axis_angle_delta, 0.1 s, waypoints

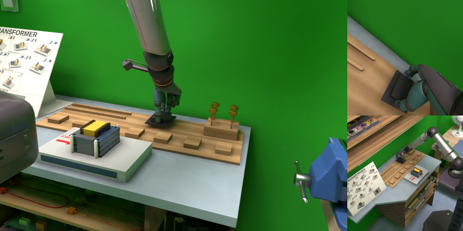R 717 -38 40, 0 0 -100, 100 7 0, 63, tips 15 7 124, 24 85 125, 7 85 125, -10 41 57, -21 40 52. Base. Camera -103 -341 361, 89 29 -34, 33 -94 6

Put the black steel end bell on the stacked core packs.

position: -0.1 0.0 3.0; rotation: 0.49 -0.47 0.73 0.7; gripper: 4.9; thumb: 0.2 2.2 -0.2; index: -0.1 -1.2 -0.1; middle: 0.0 -1.1 -0.2; ring: 0.0 0.0 0.0; little: 0.0 0.0 0.0
base: -0.1 -0.1 0.0
